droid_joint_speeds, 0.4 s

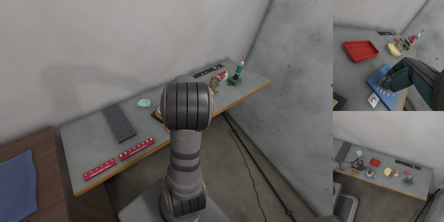R joints 24 11 -19 122 -48 20 87, 360 -327 43, 16 1 -99, 10 -100 1, 3, tips 13 28 104, 13 50 105, 6 37 53. Torso joints 457. Base. Head -39 48. Camera 1 108 608, 52 -43 -74, -63 -78 0

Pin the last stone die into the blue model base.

[-0.03, 0.03, -0.03, 0.02, -0.07, -0.04, 0.09, 0.99, 0.000, 0.000, 0.000, 0.000, 0.000, 0.000, 0.000, 0.000, 0.000, 0.000, 0.000, 0.000, 0.000, 0.00, 0.00]
